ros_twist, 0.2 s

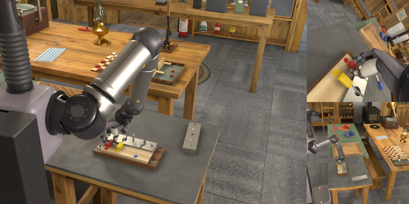R 372 -108 44, 0 0 -100, 8 100 0, 12, tips 12 26 104, 20 51 105, 5 50 105, -8 36 47. Base. Camera -605 -501 816, 85 20 -49, 24 -97 3

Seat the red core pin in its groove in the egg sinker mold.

twist: {linear: {x: 0.002, y: -0.002, z: 0.001}, angular: {x: 0.00, y: 0.00, z: 0.00}}
gripper: {position: 0.017}
thumb: {thumb_x: 0.000, thumb_y: -0.013, thumb_z: 0.001}
index: {index_x: 0.001, index_y: 0.008, index_z: 0.000}
middle: {middle_x: 0.000, middle_y: 0.013, middle_z: 0.001}
ring: {ring_x: 0.000, ring_y: 0.000, ring_z: 0.000}
cmd_vel: {linear: {x: 0.000, y: 0.000}, angular: {z: 0.00}}
